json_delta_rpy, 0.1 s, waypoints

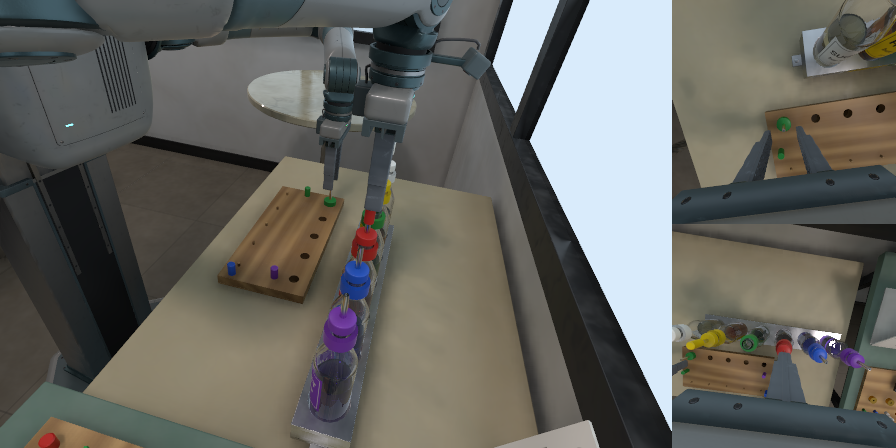R 640 -4 283, 1 0 -100, 15 -99 0, 0. L 444 336 94, 0 0 -100, 15 -99 0, 45. Base. Camera 735 -447 559, -26 77 -59, 92 38 9

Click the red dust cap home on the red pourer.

{"right": {"position": {"x": -0.3, "y": 0.6, "z": 14.9}, "rotation": {"roll": -0.1, "pitch": 0.5, "yaw": 0.0}}, "left": {"position": {"x": 3.0, "y": 0.4, "z": -1.2}, "rotation": {"roll": 0.1, "pitch": 0.0, "yaw": -0.8}}, "base": {"forward": 0.2, "left": -0.1, "turn_left": 0.0}}
